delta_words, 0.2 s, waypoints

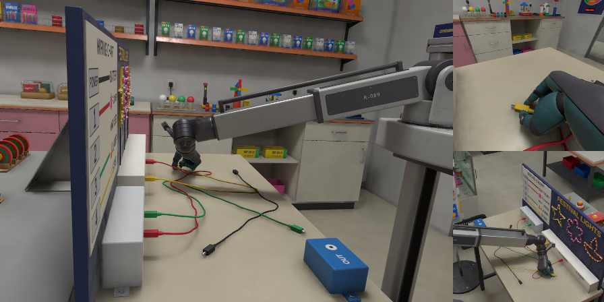R -151 349 1193, -46 82 35, 61 0 79, 0, tips 16 36 120, 16 61 122, 6 34 82, -8 30 74, -17 31 65. Base. Camera 363, 2 23 97, 100 -7 0

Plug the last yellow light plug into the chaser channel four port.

R right 2 up 13 near 1t499502500i501497499m501498496r500499496l501499497 B500500500
